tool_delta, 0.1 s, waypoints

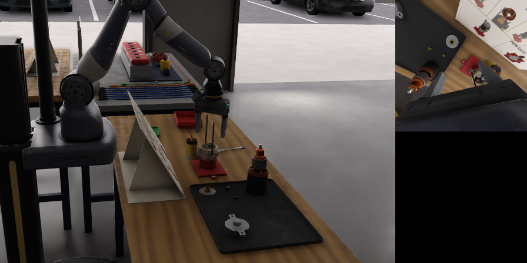R 70 578 1481, 0 100 0, -90 0 43, 82. Base. Camera 783, 2 36 93, 100 -4 0

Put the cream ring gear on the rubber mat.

R444525460499501499500 B500499500
